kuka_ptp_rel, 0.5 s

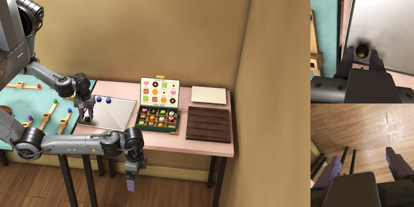R joints 29 -8 -12 66 -9 -96 23, 575 -96 81, 0 0 -100, 0 -100 0, 94. L joints -29 15 -20 124 64 -93 56, 223 257 34, 0 0 -100, 99 10 0, 35. Torso joints 542. Base. Camera 844 -916 1131, -18 76 -62, 97 23 0

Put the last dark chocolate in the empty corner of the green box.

L: PTP_REL {A1 0.08, A2 0.08, A3 -0.19, A4 -0.05, A5 0.00, A6 -0.02, A7 0.24}
L: GRIP(30.6)
